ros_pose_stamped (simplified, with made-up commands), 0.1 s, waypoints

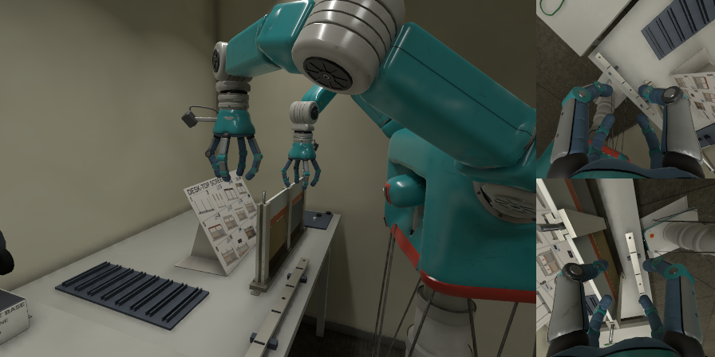R 382 -178 292, 0 0 -100, -35 94 0, 65, tips 0 -39 123, 39 0 123, 0 39 123, -39 0 123. L 503 146 371, -1 0 -100, 99 -12 -1, 50, tips 0 32 123, 32 0 123, 0 -32 123, -32 0 123. Base. Camera 338 707 477, 16 -97 -19, -98 -17 3
right_pose: {position: {x: 0.3824, y: -0.1782, z: 0.2919}, orientation: {x: 0.175, y: -0.985, z: 0.001, w: 0.001}}
right_gripper: {position: 0.0647}
right_thumb: {thumb_x: 0.0000, thumb_y: -0.0392, thumb_z: 0.1233}
right_index: {index_x: 0.0392, index_y: 0.0000, index_z: 0.1231}
right_middle: {middle_x: 0.0000, middle_y: 0.0389, middle_z: 0.1230}
right_ring: {ring_x: -0.0388, ring_y: 0.0000, ring_z: 0.1229}
left_pose: {position: {x: 0.5030, y: 0.1459, z: 0.3709}, orientation: {x: -0.747, y: -0.665, z: 0.002, w: 0.003}}
left_gripper: {position: 0.0504}
left_thumb: {thumb_x: 0.0000, thumb_y: 0.0318, thumb_z: 0.1233}
left_index: {index_x: 0.0321, index_y: 0.0000, index_z: 0.1227}
left_middle: {middle_x: 0.0000, middle_y: -0.0320, middle_z: 0.1229}
left_ring: {ring_x: -0.0319, ring_y: 0.0000, ring_z: 0.1228}
base: {forward: 0.0000, left: 0.0000, turn_left: 0.000}

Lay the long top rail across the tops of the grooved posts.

right_pose: {position: {x: 0.3863, y: -0.1420, z: 0.2919}, orientation: {x: 0.327, y: -0.945, z: 0.002, w: 0.001}}
right_gripper: {position: 0.0653}
right_thumb: {thumb_x: 0.0000, thumb_y: -0.0395, thumb_z: 0.1233}
right_index: {index_x: 0.0397, index_y: 0.0000, index_z: 0.1231}
right_middle: {middle_x: 0.0000, middle_y: 0.0394, middle_z: 0.1230}
right_ring: {ring_x: -0.0392, ring_y: 0.0000, ring_z: 0.1229}
left_pose: {position: {x: 0.5000, y: 0.1515, z: 0.3729}, orientation: {x: -0.745, y: -0.667, z: 0.001, w: 0.002}}
left_gripper: {position: 0.0500}
left_thumb: {thumb_x: 0.0000, thumb_y: 0.0314, thumb_z: 0.1232}
left_index: {index_x: 0.0321, index_y: 0.0000, index_z: 0.1226}
left_middle: {middle_x: 0.0000, middle_y: -0.0321, middle_z: 0.1228}
left_ring: {ring_x: -0.0316, ring_y: 0.0000, ring_z: 0.1228}
base: {forward: 0.0010, left: 0.0001, turn_left: -0.001}
